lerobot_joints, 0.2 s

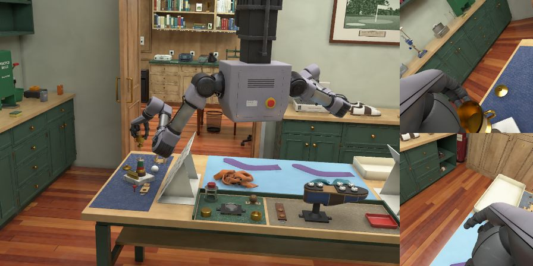R joints 17 64 111 44 -105 117, 481 -572 426, 41 24 -88, -9 -95 -30, 63, tips 15 -7 124, 25 99 126, 5 44 74, -11 40 66, -27 38 59. L joints 3 30 116 2 -94 52, 452 461 256, 0 0 -100, -68 -73 0, 50, tips 15 -14 124, 23 -79 125, 5 -80 125, -12 -43 56, -28 -40 51. Torso joints 589. Base. Camera -1726 700 906, 93 -25 -27, -25 -97 3
{"right_j1.pos": 16.8, "right_j2.pos": 64.4, "right_j3.pos": 110.8, "right_j4.pos": 44.0, "right_j5.pos": -105.0, "right_j6.pos": 117.0, "right_grip.pos": 66, "right_thumb_x.pos": 15.0, "right_thumb_y.pos": -6.5, "right_thumb_z.pos": 124.3, "right_index_x.pos": 25.3, "right_index_y.pos": 99.5, "right_index_z.pos": 126.1, "right_middle_x.pos": 5.0, "right_middle_y.pos": 43.5, "right_middle_z.pos": 74.2, "right_ring_x.pos": -11.3, "right_ring_y.pos": 40.0, "right_ring_z.pos": 65.9, "right_little_x.pos": -27.0, "right_little_y.pos": 37.5, "right_little_z.pos": 59.2, "left_j1.pos": 2.7, "left_j2.pos": 30.0, "left_j3.pos": 116.1, "left_j4.pos": 1.7, "left_j5.pos": -94.2, "left_j6.pos": 52.5, "left_grip.pos": 52, "left_thumb_x.pos": 14.7, "left_thumb_y.pos": -14.3, "left_thumb_z.pos": 124.1, "left_index_x.pos": 23.4, "left_index_y.pos": -79.3, "left_index_z.pos": 125.1, "left_middle_x.pos": 5.0, "left_middle_y.pos": -79.8, "left_middle_z.pos": 125.2, "left_ring_x.pos": -11.8, "left_ring_y.pos": -42.8, "left_ring_z.pos": 55.7, "left_little_x.pos": -27.7, "left_little_y.pos": -39.8, "left_little_z.pos": 50.6, "t1.pos": 589.4, "forward.pos": 0.0, "left.pos": 0.0, "turn_left.pos": 0.0}

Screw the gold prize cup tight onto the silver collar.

{"right_j1.pos": 16.9, "right_j2.pos": 64.3, "right_j3.pos": 110.7, "right_j4.pos": 43.9, "right_j5.pos": -105.0, "right_j6.pos": 116.9, "right_grip.pos": 65, "right_thumb_x.pos": 15.3, "right_thumb_y.pos": -6.2, "right_thumb_z.pos": 123.9, "right_index_x.pos": 25.4, "right_index_y.pos": 99.5, "right_index_z.pos": 126.0, "right_middle_x.pos": 5.0, "right_middle_y.pos": 43.3, "right_middle_z.pos": 74.6, "right_ring_x.pos": -11.3, "right_ring_y.pos": 40.0, "right_ring_z.pos": 66.0, "right_little_x.pos": -27.3, "right_little_y.pos": 37.5, "right_little_z.pos": 59.3, "left_j1.pos": 2.7, "left_j2.pos": 30.1, "left_j3.pos": 116.1, "left_j4.pos": 1.7, "left_j5.pos": -94.1, "left_j6.pos": 52.4, "left_grip.pos": 37, "left_thumb_x.pos": 15.9, "left_thumb_y.pos": -31.1, "left_thumb_z.pos": 121.8, "left_index_x.pos": 22.5, "left_index_y.pos": -71.2, "left_index_z.pos": 124.3, "left_middle_x.pos": 5.0, "left_middle_y.pos": -70.5, "left_middle_z.pos": 123.3, "left_ring_x.pos": -11.7, "left_ring_y.pos": -42.8, "left_ring_z.pos": 55.6, "left_little_x.pos": -27.3, "left_little_y.pos": -39.5, "left_little_z.pos": 51.3, "t1.pos": 589.4, "forward.pos": 0.0, "left.pos": 0.1, "turn_left.pos": 0.0}
